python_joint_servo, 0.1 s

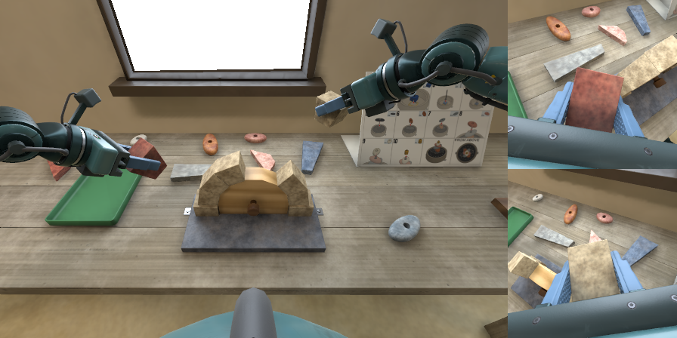R joints 95 57 -83 107 -95 50 13, 563 -166 286, 59 48 -64, 63 -77 0, 50. L joints 58 74 -56 120 -100 50 5, 492 233 198, 57 -47 -68, -64 -77 0, 50. Torso joints 376. Base. Head 0 42. Camera 114 0 511, 74 0 -67, 0 -100 0
right.servo_j([1.654, 1.002, -1.454, 1.861, -1.659, 0.880, 0.235])
right.gripper.move(0.050)
left.servo_j([1.014, 1.285, -0.980, 2.097, -1.743, 0.868, 0.087])
left.gripper.move(0.050)
torso.move(0.376)
base.move(0.000, 0.000, 0.000)
head.move(-0.002, 0.734)

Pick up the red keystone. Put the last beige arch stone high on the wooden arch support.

right.servo_j([1.648, 1.005, -1.447, 1.863, -1.638, 0.868, 0.208])
right.gripper.move(0.040)
left.servo_j([1.014, 1.288, -0.979, 2.100, -1.743, 0.867, 0.089])
left.gripper.move(0.040)
head.move(-0.005, 0.733)
